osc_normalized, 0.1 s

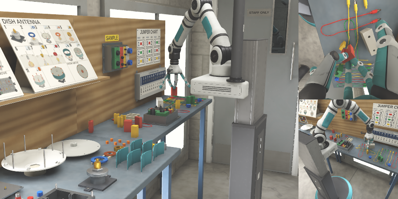R 489 -314 153, 0 0 -100, 62 -78 0, 10, tips 0 -12 147, 98 -31 140, 7 11 146, -8 11 147, -100 -33 140. Base. Camera -515 1938 540, 46 -87 -19, -88 -47 0

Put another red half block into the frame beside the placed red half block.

[-0.029, 0.146, 0.003, 0.002, 0.005, -0.087, 1.00, 0.000, 0.000, 0.000, -0.005, -0.004, 0.006, 0.000, 0.000, 0.000, 0.000, 0.000, 0.000, 0.000, 0.000, 0.000, 0.000, 0.000, 0.000]
